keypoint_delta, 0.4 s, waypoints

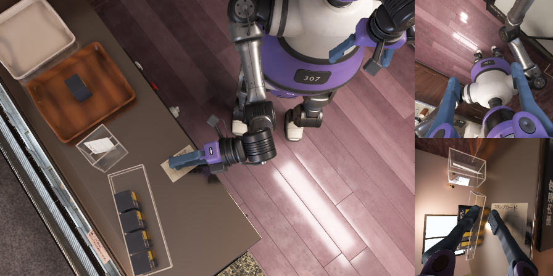R -74 917 172, -93 34 -14, 34 94 4, 19. L 338 762 380, 0 100 0, -100 0 9, 100. Camera 953, 0 97 25, 100 0 0

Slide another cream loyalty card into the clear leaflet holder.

R500509499500500502500500502 L500500500
